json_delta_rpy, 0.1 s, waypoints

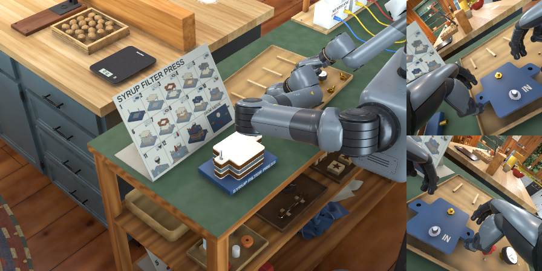R 496 -339 72, 0 14 -99, 100 -6 0, 49, tips 17 14 124, 26 79 125, 6 79 125, -13 40 66. L 504 -182 73, -1 -13 -99, -100 7 0, 48, tips 17 -15 123, 26 -79 124, 6 -79 124, -13 -40 67. Base. Camera -220 1238 1294, 46 -61 -65, -81 -58 -3

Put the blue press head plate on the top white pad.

{"right": {"position": {"x": 2.5, "y": -2.8, "z": -38.5}, "rotation": {"roll": 0.1, "pitch": 0.0, "yaw": -0.2}, "grip": 0.50, "thumb": {"thumb_x": -0.4, "thumb_y": -0.3, "thumb_z": 0.0}, "index": {"index_x": 0.2, "index_y": 0.0, "index_z": 0.0}, "ring": {"ring_x": 0.0, "ring_y": -0.4, "ring_z": -1.0}}, "left": {"position": {"x": 1.5, "y": -1.5, "z": -39.6}, "rotation": {"roll": 0.0, "pitch": -0.1, "yaw": 0.0}, "grip": 0.50, "thumb": {"thumb_x": 0.1, "thumb_y": 0.3, "thumb_z": 0.0}, "index": {"index_x": -0.5, "index_y": -0.1, "index_z": 0.0}, "middle": {"middle_x": 0.0, "middle_y": -0.2, "middle_z": 0.0}, "ring": {"ring_x": 0.0, "ring_y": 0.0, "ring_z": -0.5}}}
